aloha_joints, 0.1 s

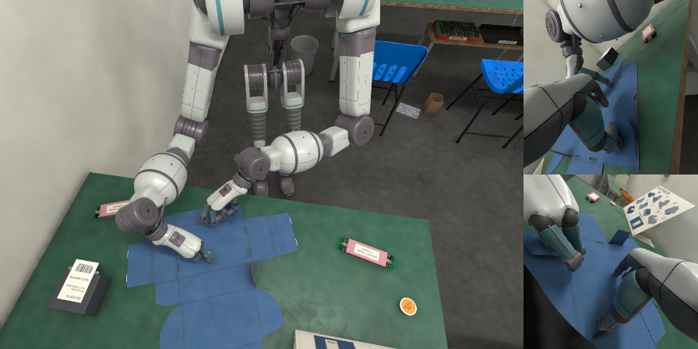R joints 30 20 17 96 50 -95 -58, 630 -399 21, 1 0 -100, 62 78 0, 71, tips 21 -4 153, 21 119 155, 9 55 83. L joints 45 8 -67 103 8 -54 8, 532 -303 20, 35 -14 -93, -40 87 -28, 27, tips 24 -26 133, 24 -92 135, 8 -55 93. Torso joints 516. Base. Camera 897 -194 930, -50 6 -86, 15 99 -2
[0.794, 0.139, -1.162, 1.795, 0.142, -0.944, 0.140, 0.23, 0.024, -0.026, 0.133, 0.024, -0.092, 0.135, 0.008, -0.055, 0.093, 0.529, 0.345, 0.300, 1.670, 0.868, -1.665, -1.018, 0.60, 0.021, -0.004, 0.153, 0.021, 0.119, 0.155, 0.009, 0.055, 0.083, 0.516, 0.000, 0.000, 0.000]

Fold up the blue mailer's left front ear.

[0.821, 0.133, -1.159, 1.807, 0.176, -1.007, 0.129, 0.24, 0.023, -0.024, 0.134, 0.024, -0.092, 0.135, 0.008, -0.054, 0.093, 0.524, 0.339, 0.301, 1.646, 0.866, -1.646, -1.036, 0.47, 0.021, 0.000, 0.154, 0.021, 0.116, 0.156, 0.009, 0.055, 0.084, 0.515, 0.000, 0.000, 0.000]
